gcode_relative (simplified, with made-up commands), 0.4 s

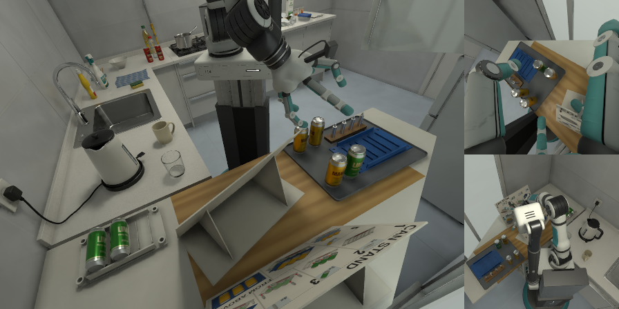R 432 348 354, -19 60 -78, 24 -74 -63, 116, tips 0 -66 147, 113 -37 129, 39 53 147, -38 53 146, -112 -36 130. Camera 942 301 637, -69 -28 -67, -26 96 -13

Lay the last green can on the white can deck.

G91 G1 X-46.0 Y81.4 Z-16.4 A1.5 B0.9 C10.4 S116.3
